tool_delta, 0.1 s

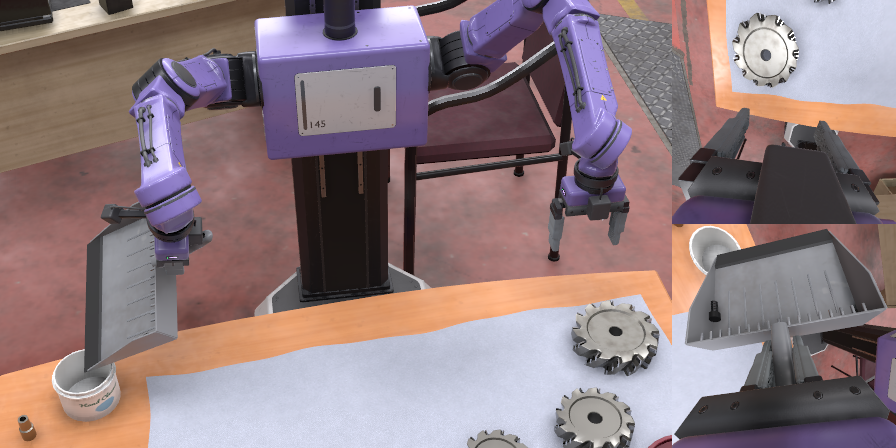R -298 1031 1123, -14 92 37, -8 -39 92, 26. L 385 1100 1222, 0 100 0, -99 0 -11, 94. Camera 2031, -2 65 76, 100 4 0

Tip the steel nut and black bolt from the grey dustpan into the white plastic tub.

R519503486506485506490 L500500500
